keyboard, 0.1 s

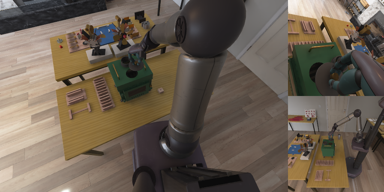R -47 541 509, 0 100 0, -90 0 43, 12, tips 15 31 124, 24 57 125, 7 60 125, -10 42 56, -22 42 51. Base. Camera 881, 0 88 47, 100 0 0

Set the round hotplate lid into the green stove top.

> a4 f13 x12
